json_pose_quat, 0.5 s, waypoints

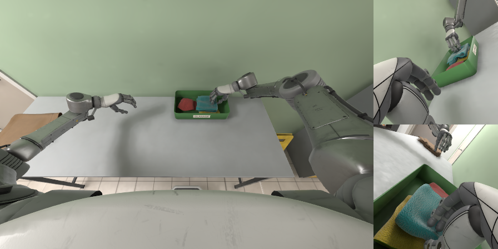R 709 -193 862, 1 27 -96, 0 96 27, 22, tips 15 31 134, 25 68 136, 7 70 136, -11 70 132. L 602 339 921, 21 -39 -90, -42 79 -44, 51, tips 13 -17 134, 24 -84 135, 6 -84 135, -12 -84 132. Base. Head 0 57. Camera 126 1 1495, 54 0 -84, 0 -100 0
{"right": {"position": [0.709, -0.193, 0.862], "rotation": [0.004, 0.002, 0.991, 0.136], "gripper": 0.022, "thumb": [0.015, 0.031, 0.134], "index": [0.025, 0.068, 0.136], "middle": [0.007, 0.070, 0.136], "ring": [-0.011, 0.070, 0.132]}, "left": {"position": [0.602, 0.339, 0.921], "rotation": [0.056, -0.233, 0.946, -0.220], "gripper": 0.051, "thumb": [0.013, -0.017, 0.134], "index": [0.024, -0.084, 0.135], "middle": [0.006, -0.084, 0.135], "ring": [-0.012, -0.084, 0.132]}, "base": [0.000, 0.000, 0.000], "head": [0.001, 0.999]}

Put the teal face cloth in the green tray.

{"right": {"position": [0.709, -0.205, 0.860], "rotation": [0.002, 0.002, 0.997, 0.078], "gripper": 0.031, "thumb": [0.015, 0.027, 0.134], "index": [0.025, 0.075, 0.135], "middle": [0.007, 0.074, 0.135], "ring": [-0.011, 0.074, 0.132]}, "head": [0.002, 0.998]}
